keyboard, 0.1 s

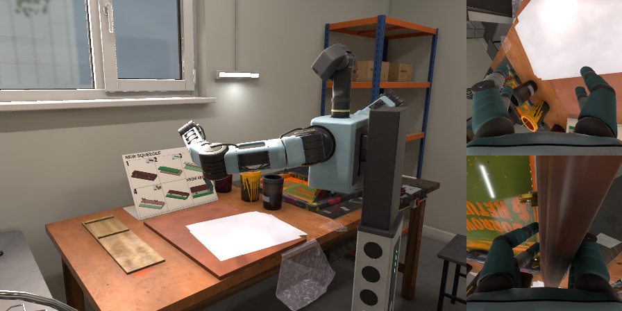R 478 533 1616, -27 96 1, 60 18 -78, 11, tips 18 -12 128, 19 15 131, -19 16 131, -19 -11 128. L -38 358 1273, 57 82 3, -82 57 -5, 108, tips 18 62 131, 19 -62 131, -19 -62 131, -19 62 131. Base. Camera 574, 0 21 98, 100 0 0

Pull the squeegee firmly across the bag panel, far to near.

R> x11
